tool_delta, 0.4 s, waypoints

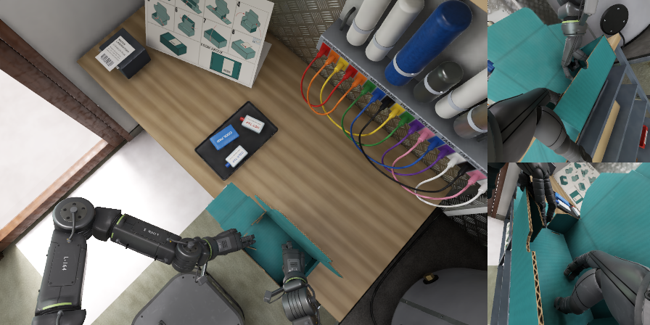R 134 1042 -68, 4 100 4, 1 -4 100, 38, tips 12 14 104, 20 64 105, 6 64 105, -8 34 55, -18 33 50. L -20 1027 -28, 20 98 6, -94 21 -27, 81, tips 12 10 103, 20 -92 103, 5 -89 105, -8 -33 56, -18 -33 50. Base. Camera 1059, 0 98 22, 100 0 0

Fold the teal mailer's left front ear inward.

R501499514498500500500t508501501i500499500m500500500r500500500l500500500 L500499501500500500500t500500500i501499499m501500500r500501501l500500500 B500500500
